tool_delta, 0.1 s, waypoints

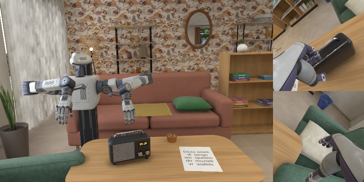R -413 376 1140, 0 100 0, 1 0 -100, 96, tips 15 -12 123, 21 106 124, 4 106 125, -13 107 122, -28 104 102. L -81 449 1265, 0 100 0, -21 0 98, 38, tips 15 -20 124, 21 -73 125, 4 -73 125, -12 -74 122, -27 -76 110. Base. Camera 676, -1 19 98, 100 3 0

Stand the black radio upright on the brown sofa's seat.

L506471500500500500501t499499500i500500500m500500500r500500500l500500500
